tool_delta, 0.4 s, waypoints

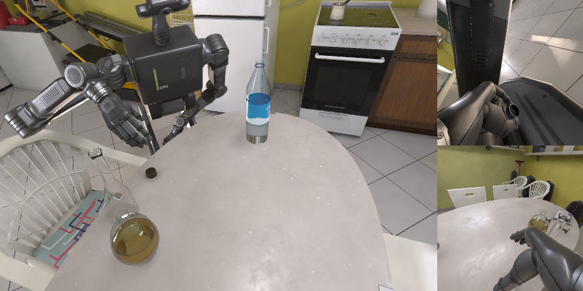R -258 449 621, 49 85 20, 37 1 -93, 96, tips 15 -12 123, 21 104 125, 4 106 125, -13 106 121, -27 102 103. L -379 1073 1219, 5 99 -15, 96 0 29, 15, tips 15 -26 124, 15 -67 125, 7 -45 63, -10 -43 56, -22 -42 51. Camera 1376, -4 65 76, 100 7 0

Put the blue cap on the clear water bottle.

R500500500500500500499t500500500i500501499m500500500r500500500l499502499 L447546402532537511485t500489497i501511497m500500500r500501500l500500500
